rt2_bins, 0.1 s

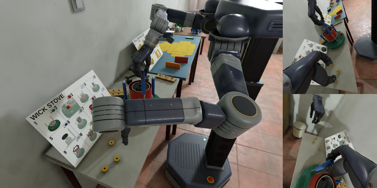R 405 170 320, 0 0 -100, 66 75 0, 11, tips 15 33 124, 24 59 126, 6 60 125, -10 42 56, -22 42 51. L 404 492 263, 0 0 -100, -25 97 0, 39, tips 15 -20 124, 23 -73 126, 6 -74 126, -10 -40 65, -21 -39 60. Base. Camera 265 828 700, 18 -78 -59, -98 -20 -4

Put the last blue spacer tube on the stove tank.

0 128 129 127 128 128 128 255 128 128 128 128 128 128 128 128 128 128 128 128 128 128 128 128 128 128 128 128 128 151 128 128 128 128 128 128 128 128 128 128 128 128 128 128 128 128 128 128
